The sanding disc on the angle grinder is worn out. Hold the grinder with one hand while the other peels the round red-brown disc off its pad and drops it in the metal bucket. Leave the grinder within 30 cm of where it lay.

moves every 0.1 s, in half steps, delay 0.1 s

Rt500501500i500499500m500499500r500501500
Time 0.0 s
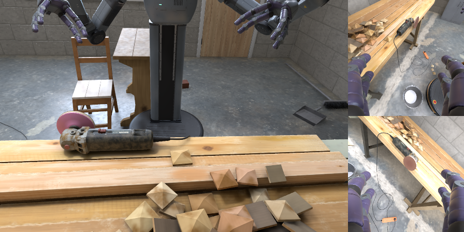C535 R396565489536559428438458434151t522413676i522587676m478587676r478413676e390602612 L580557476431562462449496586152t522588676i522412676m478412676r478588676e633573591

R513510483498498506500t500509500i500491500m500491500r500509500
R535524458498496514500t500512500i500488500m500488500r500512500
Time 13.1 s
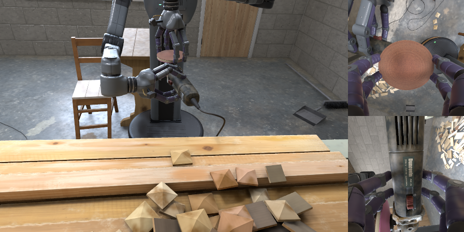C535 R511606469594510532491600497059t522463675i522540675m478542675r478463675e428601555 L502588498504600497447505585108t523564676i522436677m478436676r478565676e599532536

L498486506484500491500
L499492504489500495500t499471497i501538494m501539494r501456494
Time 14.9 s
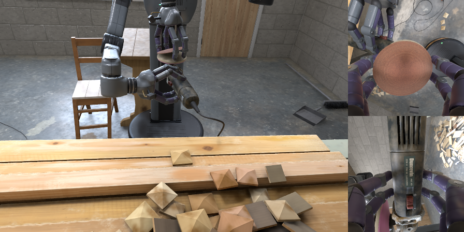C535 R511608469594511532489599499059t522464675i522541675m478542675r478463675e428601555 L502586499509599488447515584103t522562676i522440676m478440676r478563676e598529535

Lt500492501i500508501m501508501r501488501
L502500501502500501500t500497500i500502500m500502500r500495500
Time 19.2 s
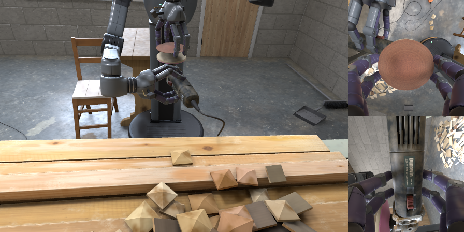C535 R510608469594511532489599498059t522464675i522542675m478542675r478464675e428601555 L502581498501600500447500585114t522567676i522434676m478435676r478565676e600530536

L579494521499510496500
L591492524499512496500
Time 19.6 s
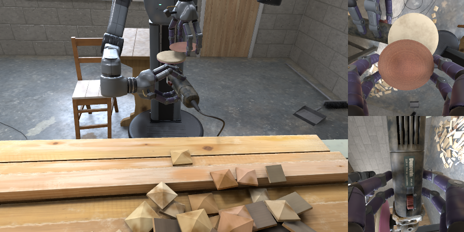C535 R511607469594511532489599498059t522464675i522542675m478542675r478464675e428601554 L519580502504600499454503589114t522567676i522434676m478435676r478565676e612530544

L591506522500514492500
L591520522500516492500
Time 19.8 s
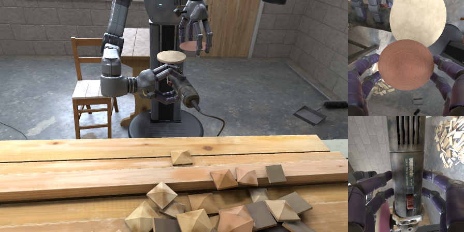C535 R511607469594511532489599498059t522464675i522542675m478542675r478464675e428601554 L529580504506600499458503591114t522567676i522434676m478435676r478565676e620530550

L584540520501518490500
L574560519501520490500
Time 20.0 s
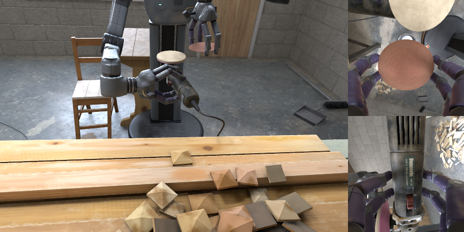C535 R510608469594511532490599498059t522464675i522542675m478542675r478464675e428601554 L539582506509600499464504593114t522567676i522434676m478435676r478565676e626531557

L554578516501520490500
L538592511501518490500e519516526
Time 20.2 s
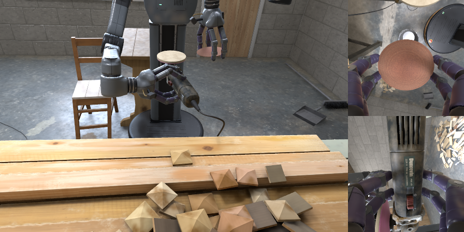C535 R511607469594511532489599498059t522464675i522542675m478542675r478464675e428601554 L548589508512599498471505596114t522567676i522434676m478435676r478565676e631533563

L525600507500516492500
L515602504498516493500
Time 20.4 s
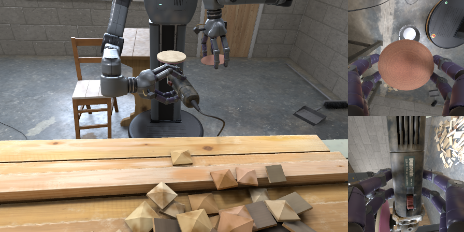C535 R511607469594511532489599498059t522464675i522542675m478542675r478464675e428601554 L553599509515599497479506598114t522567676i522434676m478435676r478565676e633535566

L511602505498516493500
L510602507500516492500
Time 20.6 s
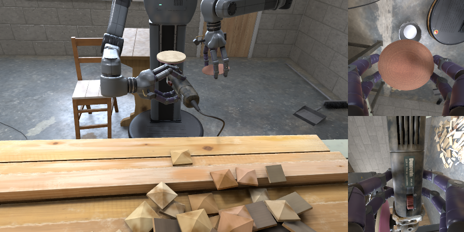C535 R510608469594511532489599498059t522464675i522542675m478542675r478464675e428601555 L555611509518598496485507599114t522567676i522434676m478435676r478565676e633538567

L509604505500516492500
L509604505498516493500
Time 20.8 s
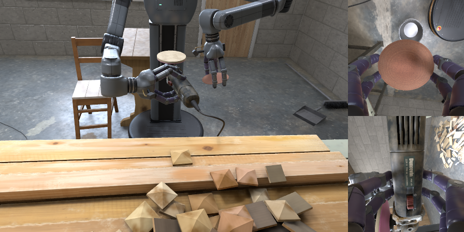C535 R511607469594511532489599498059t522464675i522542675m478542675r478464675e428601555 L556622509521598495491506599114t522567676i522434676m478435676r478565676e632541566

L509602505497518495500
L508602507497518495500e486526490
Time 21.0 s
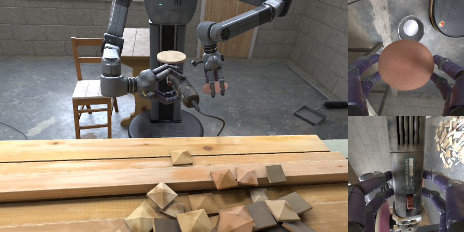C535 R511608469594511532489599498059t522464675i522542675m478542675r478464675e428601555 L557634509524597494498507600114t522567676i522434676m478435676r478565676e631545565

L509602505498516493500
L511602505498516493500
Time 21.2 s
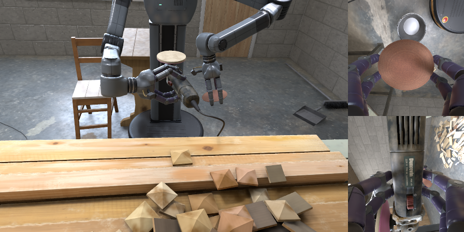C535 R511607469594511532489599498059t522464675i522542675m478542675r478464675e428601555 L558646510525596492505507600114t522567676i522434676m478435676r478565676e630548564

L511604505498516493500
L509604505498516493500
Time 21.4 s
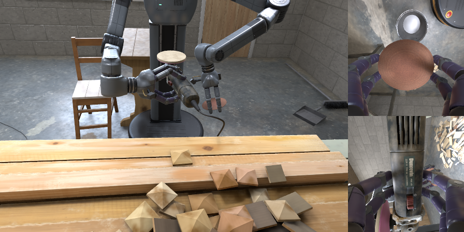C535 R511607469594511532489599498059t522464675i522542675m478542675r478464675e428601555 L559658510528596490511507599114t522567676i522434676m478435676r478565676e627552562

L509602505500516494500
L509602505500516494500
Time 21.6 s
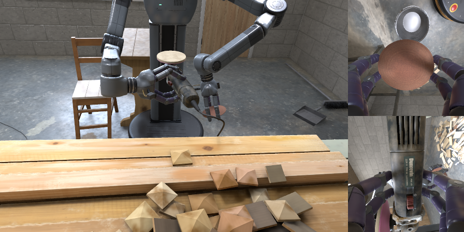C535 R511608469594511532489599498059t522464675i522542675m478542675r478464675e428601555 L561670510530595488517506598114t522567676i522434676m478435676r478565676e624556560

L509602505497516495500
L509602505497516495500
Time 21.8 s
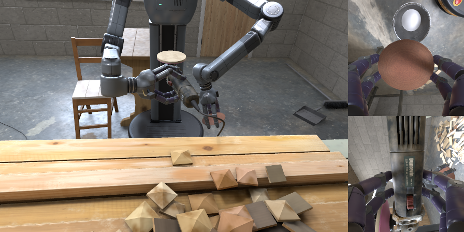C535 R511607469594511532489599498059t522464675i522542675m478542675r478464675e428601555 L562682510532594487524505597114t522567676i522434676m478435676r478565676e621561558

L511604505498518493500
L511604505498518493500
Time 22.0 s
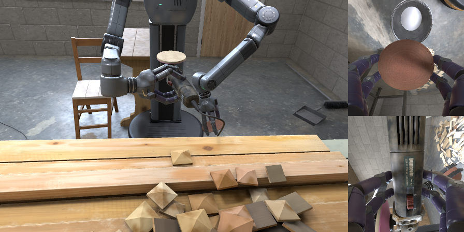C535 R511608469594511532489599498059t522464675i522542675m478542675r478464675e428601555 L563693510533593485530505595114t522567676i522434676m478435676r478565676e617566557

L509602505499516496500
L509602505499516496500
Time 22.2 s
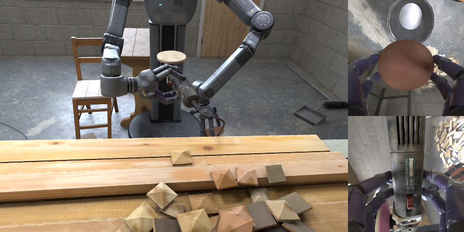C535 R511607469594511532489599498059t522464675i522542675m478542675r478464675e428601555 L564705511535592482536504593114t522567676i522434676m478435676r478565676e612571556

L509602505498516493500
L511602505498516493500
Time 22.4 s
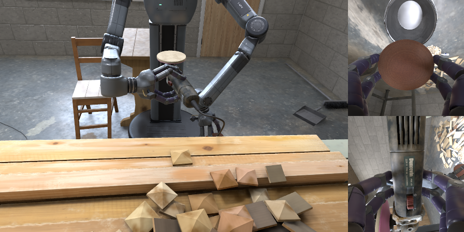C535 R511608469594511532489599498059t522464675i522542675m478542675r478464675e428601555 L566717511536591480542503591114t522567676i522434676m478435676r478565676e606577555

L510602503497518495500
L510602503499516496500
